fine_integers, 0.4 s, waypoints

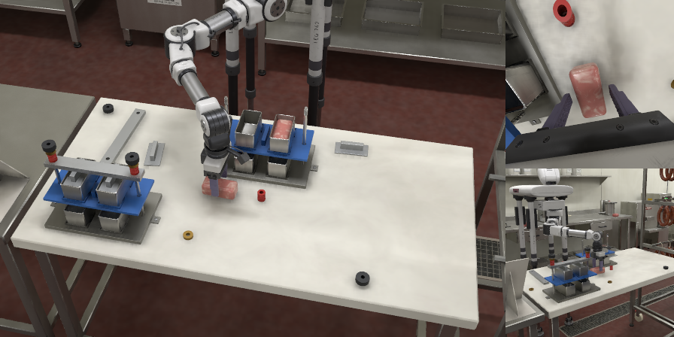R 845 -12 840, 0 0 -100, 100 -5 0, 69. Base. Camera 2085 381 2140, -70 -17 -69, -22 98 -1
84539,-1157,84033,22750,21632,17,6859,0,0,0

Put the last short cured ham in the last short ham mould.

84529,-1164,84014,22747,21631,10,4359,4,6,0
